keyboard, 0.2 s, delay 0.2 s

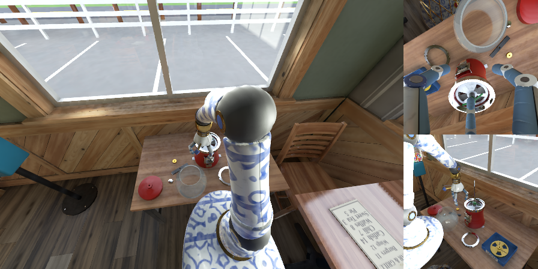R 5 612 424, -2 100 2, -67 -3 74, 89, tips 0 -51 147, 46 26 147, -46 26 147. Base. Head -7 49. Camera 883, 0 75 66, 100 0 0

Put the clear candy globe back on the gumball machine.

> a11 f1 s15 q8 z53 thumb 0 -8 0 index 7 4 0 middle -7 4 0
